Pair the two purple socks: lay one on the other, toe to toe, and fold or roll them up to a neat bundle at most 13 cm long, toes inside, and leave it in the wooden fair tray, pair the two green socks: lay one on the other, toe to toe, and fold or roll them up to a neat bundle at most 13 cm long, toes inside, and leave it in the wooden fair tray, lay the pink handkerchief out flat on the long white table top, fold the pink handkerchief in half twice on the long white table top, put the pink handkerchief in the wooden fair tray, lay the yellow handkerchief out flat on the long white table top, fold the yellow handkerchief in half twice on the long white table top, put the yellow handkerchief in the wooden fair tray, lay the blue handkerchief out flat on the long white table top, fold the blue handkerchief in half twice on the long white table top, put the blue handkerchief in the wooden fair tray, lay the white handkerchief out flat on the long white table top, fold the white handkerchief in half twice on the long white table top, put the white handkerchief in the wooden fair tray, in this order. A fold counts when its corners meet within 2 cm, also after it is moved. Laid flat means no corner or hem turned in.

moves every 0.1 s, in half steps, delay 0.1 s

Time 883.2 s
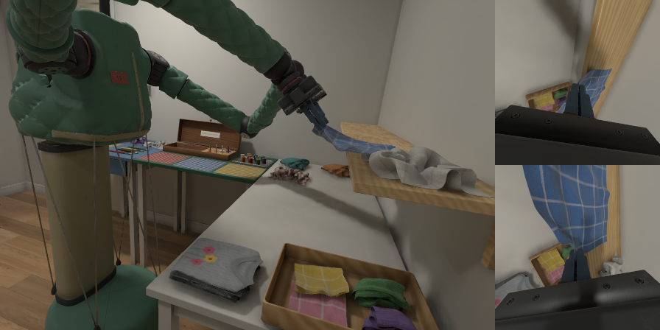C515 R552515437564574480570433477002e428441365 L568516485556575465568434469002e501537610

R464498579499496507500e540492537 L466498583505498507500
R458504577502498507500e536498532 L460500581505498507500
R454510573502500507500e535504530 L456510580505500507500
R449518572502498507500e534512528 L453518575503500505500
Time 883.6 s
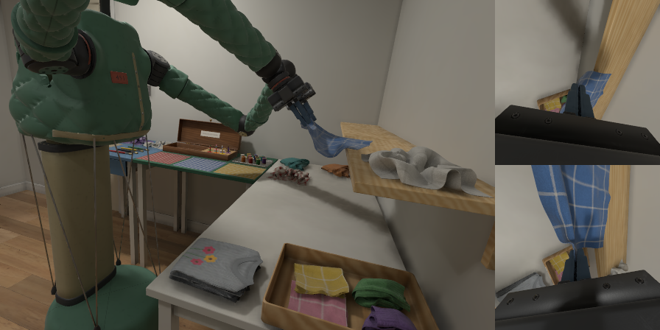C515 R546515452561577481573436478002e432439369 L562516501554577467571437468002e498537622

R449526569502498507500e534514528 L451526574502500507500
R459530557502498507500e533516526 L459530557502500507500
R470534540502498507500e528520520 L470534540504500508500
R485536519 L485536519
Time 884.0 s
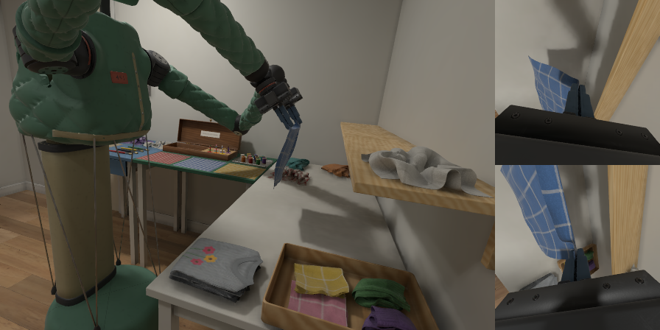C515 R535522467558580483577440478002e439440375 L552523516550580469573441466002e489539638

R493538505502500504500 L497536507503500503500
R500542500 L499542502503500503500
R503544500500500503500 L502546501502500504500
R504550501500500503500 L504550501
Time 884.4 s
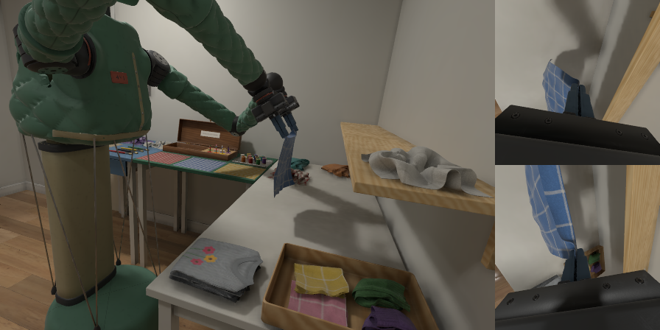C515 R535529469556582484578442478002e441444376 L552530518549582470575443465002e486541641

R506548499500500503500e520534511 L508548499500500503500
R504532498e515524510 L504528498502500501500
L498508499
hold
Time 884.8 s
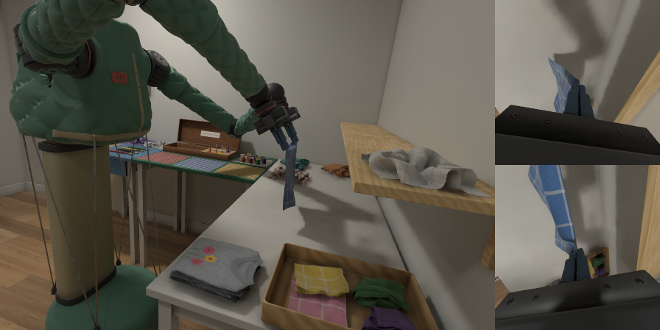C515 R537539469554583484580444478002e444449377 L553540519547583471576445465002e484544641

hold
hold
L498498499
R498498496 L499498494
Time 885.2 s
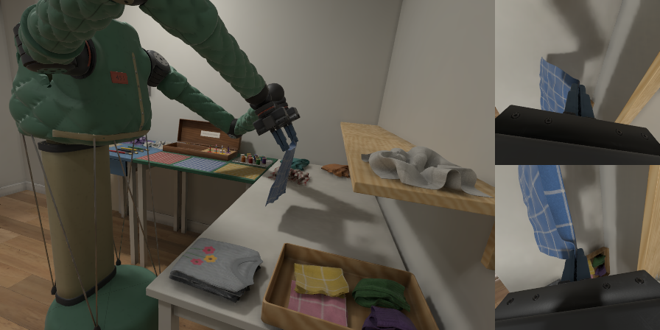C515 R536539469554583484579444478002e444449377 L553540519547583471576445465002e484544641

R497498495
R497498495
hold
hold
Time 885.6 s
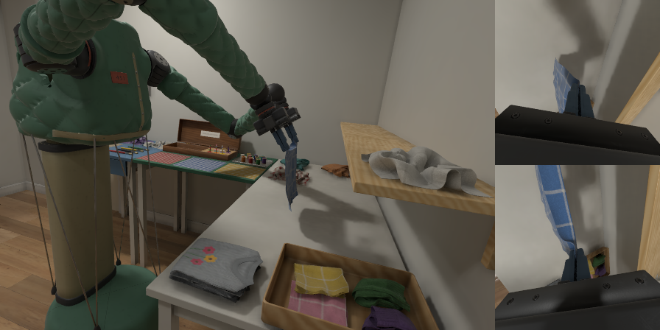C515 R537539468554583484580444478002e443449377 L553540518547583471576445465002e484545641

hold
hold
hold
hold
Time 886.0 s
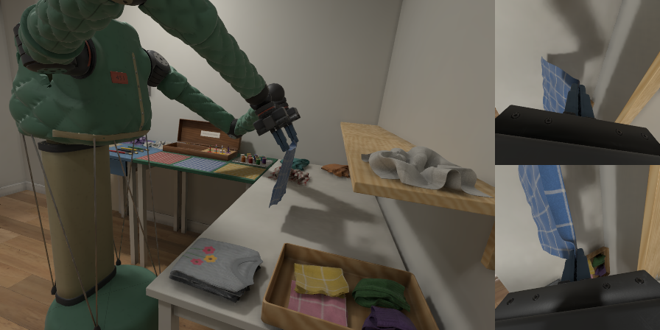C515 R537539468554583484579444478002e443449377 L553540518547583471576445465002e484545641

hold
hold
hold
hold
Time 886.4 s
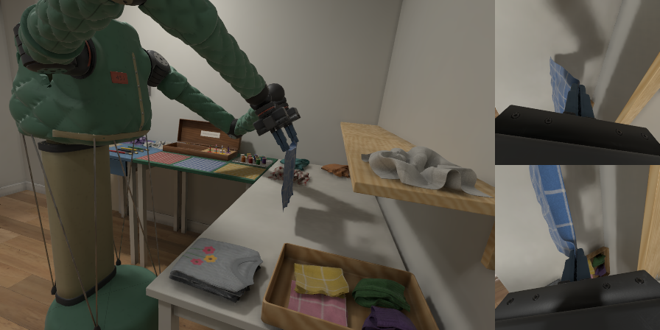C515 R536539468554583484579444478002e443449377 L553540518547583471576445465002e484545641

hold
hold
hold
hold
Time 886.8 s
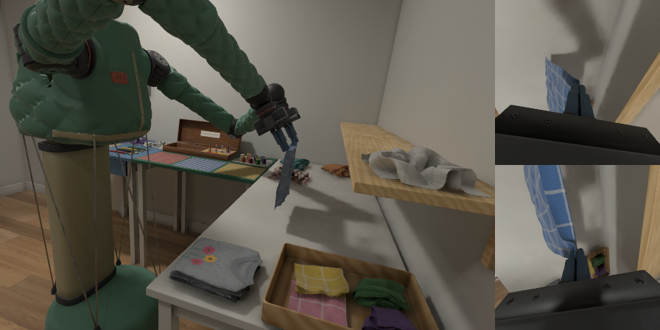C515 R537539468554583484579444478002e443449377 L553540518547583471576445465002e484545641

hold
hold
hold
hold
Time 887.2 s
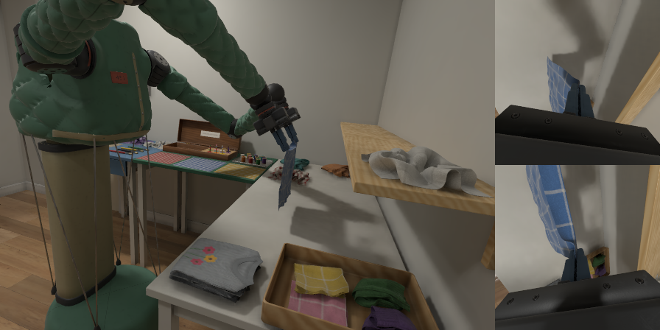C515 R537539468554583484579444478002e443449377 L553540518547583471576445465002e484545641

hold
hold
hold
hold
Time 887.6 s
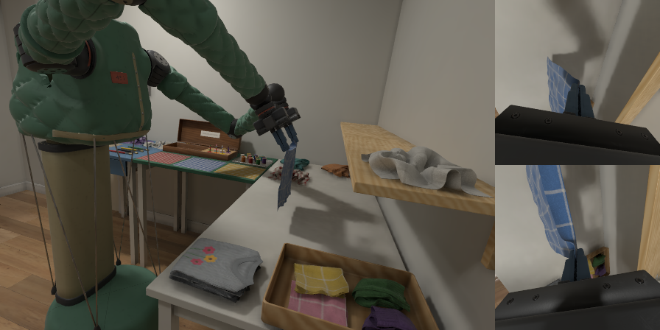C515 R537539468554583484579444478002e443449377 L553540518547583471576445465002e484545641

hold
hold
R518498491501496498500 L519496492498502499500
R538498482501492498500 L538496487496504499500
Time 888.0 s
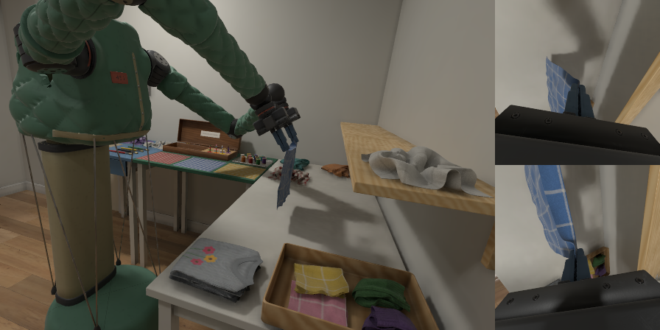C515 R537539468554583484580444478002e443450377 L554540518547583471576445465002e484545640

R547498476504490498500 L549496483496504499500
R545498480503490497500e504514501 L548496485497504497500
R542498480503490497500e504512501 L544494487497504497500
R538498482501490498500 L540494489497504497500
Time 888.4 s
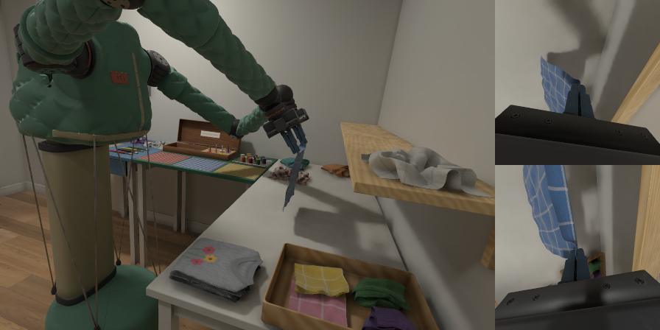C515 R546540464556582489580443482002e443451375 L563540515546582467575444464002e486545637

R534498484501490498500 L536496488495504496500
R533498485501490496500 L534496489497504497500
R533500485 L532496490e515496479
R530500485 L532496490e517494475
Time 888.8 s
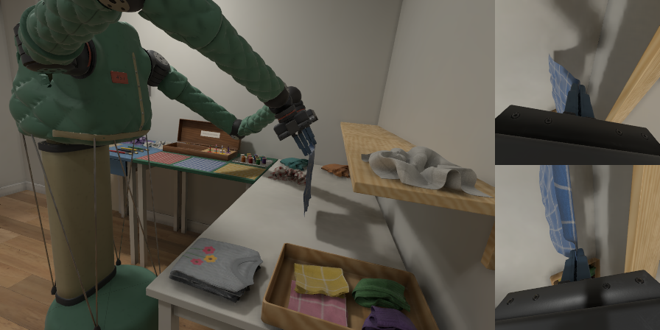C515 R554540462558581494580442487002e443453375 L571540513546581463572442463002e488544634

R526500487500500500500 L529498490e514498473
R526498487 L526498490e513500472
R523498488 L525500492e511500473
R523500488 L525500492e513500474
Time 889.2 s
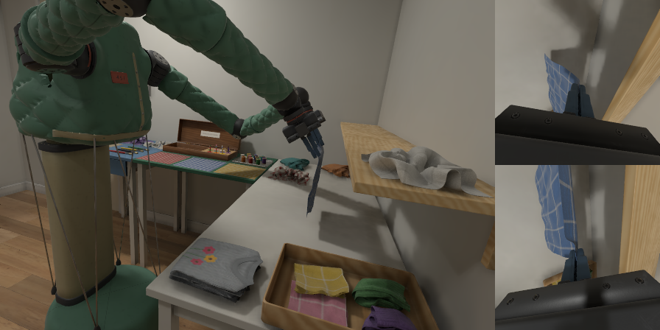C515 R561541459558581495580441488002e444454376 L578540511546580463572441463002e490543630

R519500489 L521500494
R519500489 L519500492
R518500491 L518500494
R515502491 L515502494
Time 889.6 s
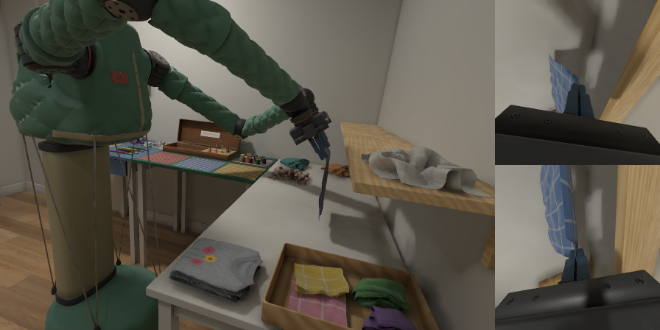C515 R567541457559581495580441488002e446456378 L584541509546581463572441463002e493542627

hold
hold
hold
hold
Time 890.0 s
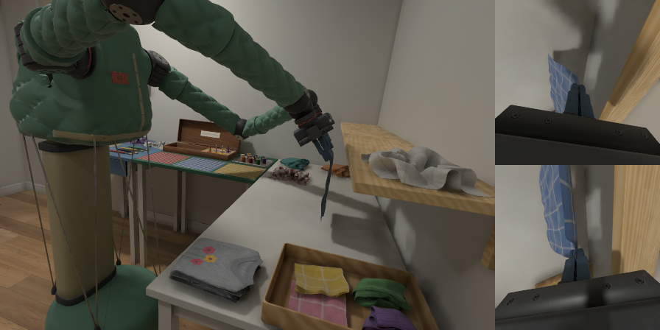C515 R569542456559581495580441488002e446456378 L586542508546580463572441463002e493542626

L497496500
hold
hold
hold
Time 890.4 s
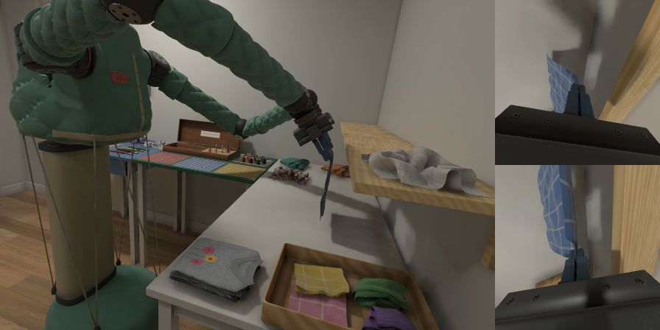C515 R568542456559581495580441488002e446456378 L586542508546580463572441463002e493542626

hold
hold
hold
hold
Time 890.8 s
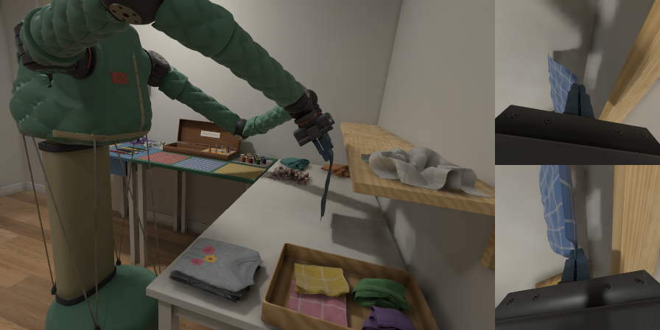C515 R568542456559581495580441488002e446456378 L586542508546580463572441463002e493542626

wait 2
R494506498506500499500 L494504501498500499500
R491514498510500498500e503526497 L492512501
R488518498513500497500e501526496 L489518501499500502500
R486516502513500497500e501528496 L486518502
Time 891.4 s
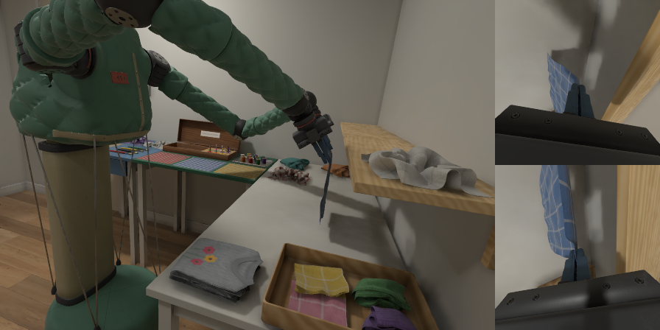C515 R568544456560580500579441484002e445458376 L585544508546580462572441464002e492544627

R479520504511502499500e499534494 L481518505500500500500
R472520509510502498500e496538489 L474518507
R466520511510502498500e494538488 L466520511
R459522513510502498500e495530491 L457522512
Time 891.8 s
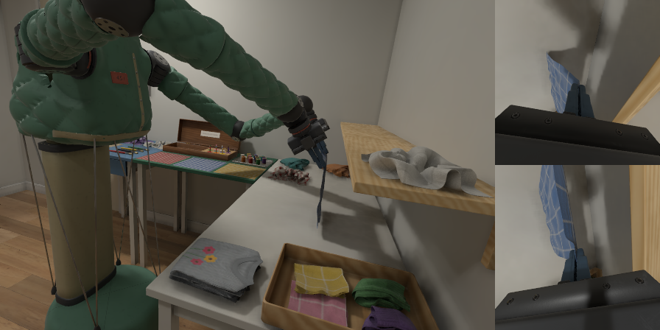C515 R564548458561579505578441480002e443462374 L582548509546580461572441464002e490546629

R450534514506502499500e497534495 L450532514
R443536516 L445536517e473524524
R439542518 L441540519e466518529
R435542520 L437544521
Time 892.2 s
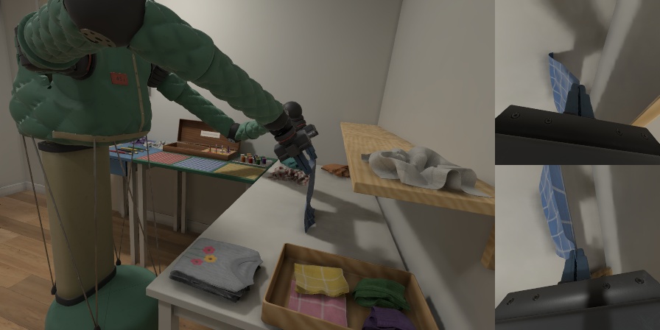C515 R553556462562578507578441477002e440468369 L570556513546580461572441464002e482550638

R432552520 L434550518
R435550520 L435550520
R437550518 L438550519
R437552518 L438552519
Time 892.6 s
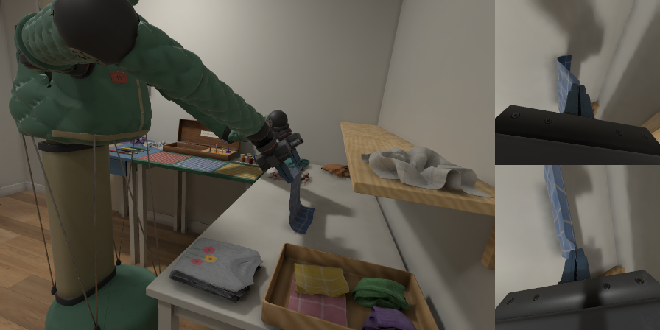C515 R541566466562579507578441477002e438475367 L558566517546580461572441464002e475554644

R437554518e499546502 L437552521
R438552519e500542503 L438550519e462514531
R444546519500504500500e499544504 L442546518498500499500e465510528
R443548516501508498500e497552503 L445548517498502499500
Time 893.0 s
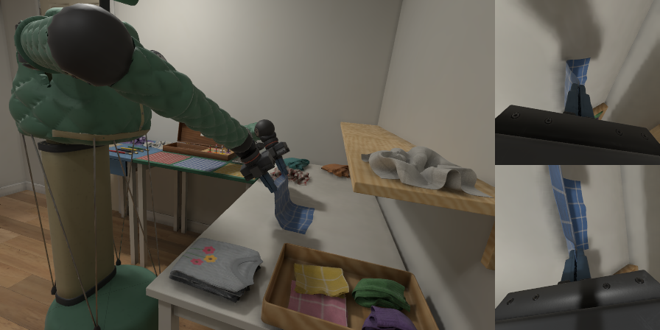C515 R527579470561579506577441476002e436486366 L544579522547579461572440464002e463557654

R446544516500508497500e499552507 L448544517498504499500
R447544514500508497500e499550507 L449542515498504499500
R446542516501508498500 L449540515497502497500
R447540514501508498500 L449540515
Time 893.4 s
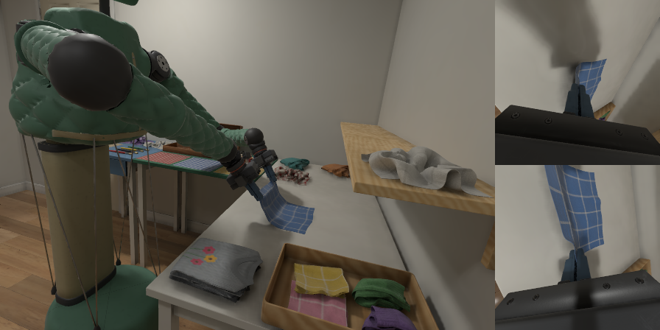C515 R516588474563577503575440471002e434496366 L534588525546578458570439464002e454559661

R449538515500506500500 L448538517
R446540516e498540509 L448538517501502498500
R449534515e498534509 L449532515
R455526515e498528506 L453526514500500500500
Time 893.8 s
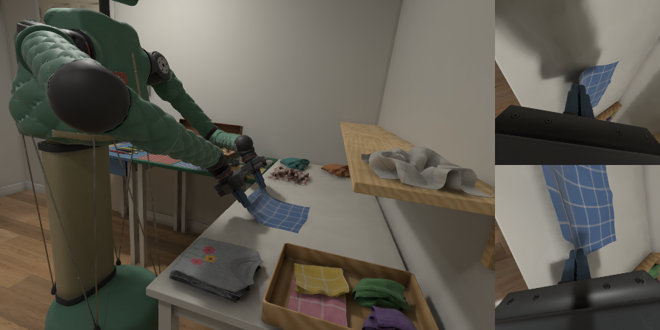C515 R506597477563577501574440470002e433505367 L523596529547578458569438463002e446560667

R461520510e498524506 L460522511
R467516509e497520503 L468514510
R471510507e497514503 L472508509
R478506505 L478506505
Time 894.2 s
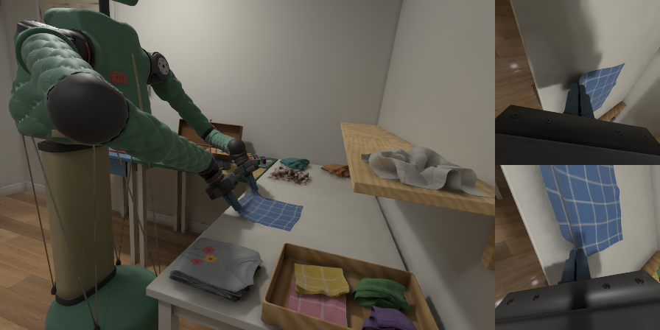C515 R499601480563577501574440470002e432509368 L517600531547578458570438464002e441560670

R486502502 L486502502
L494498501
R498496499
hold
